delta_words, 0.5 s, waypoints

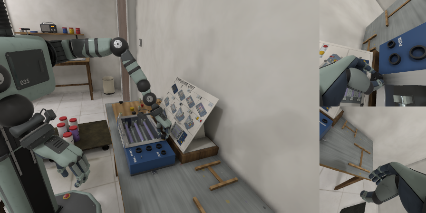R -203 336 305, 0 100 0, 99 0 -17, 35, tips 12 15 104, 17 62 105, 3 63 105, -10 63 102. L 38 486 701, 0 100 0, -85 0 53, 9, tips 16 -24 104, 12 -55 105, 5 -37 53, -9 -36 47. Base. Camera 1376, 2 42 91, 100 -4 0

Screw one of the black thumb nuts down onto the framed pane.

R near 1 tipaway 0 open 1t500500500i499500500m500500500r500500500 L up 1 away 2 cw 5 close 9t495475489i506527487m500500501r500500500 B500500500
